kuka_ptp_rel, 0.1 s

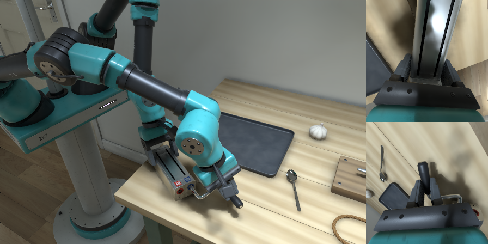R joints -19 71 52 -17 44 46, 856 27 863, 30 22 -93, -30 -90 -31, 17. L joints -15 47 121 -102 18 93, 616 22 839, 33 -11 -94, -31 -95 0, 65. Camera 1165 -392 1455, -59 55 -59, 71 70 -7

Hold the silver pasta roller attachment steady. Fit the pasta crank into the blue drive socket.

R: GRIP(0.0)
L: GRIP(54.9)
